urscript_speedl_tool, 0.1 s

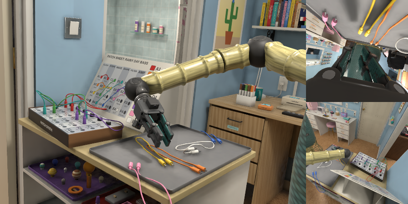R 53 314 884, 41 45 -80, 89 0 46, 22. Base. Camera 1217, 2 23 97, 100 -8 0

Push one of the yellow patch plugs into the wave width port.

speedl(in_tool([0.056, -0.002, 0.023, 0.00, 0.00, 0.00]), a=5)
rq_move(205)
set_base([0.000, 0.000, 0.00])
